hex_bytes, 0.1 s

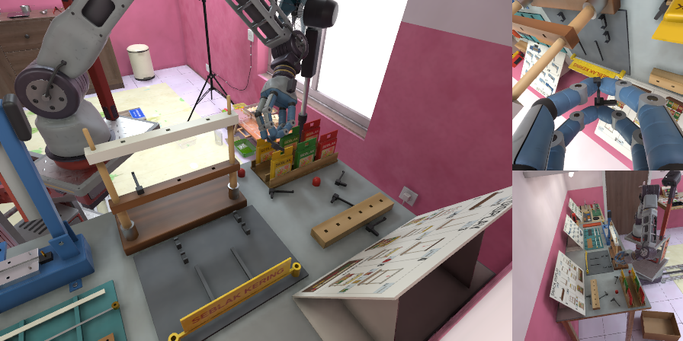R 42 369 588, -20 57 -80, 81 56 19, 0, tips 19 -6 146, 18 9 147, -18 6 145, -18 -6 145. Base. Camera 572, 1 64 77, 100 -1 0

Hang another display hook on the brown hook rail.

8C06F77AD8B97E4725FFB800800800800800800800800800800800800800800800
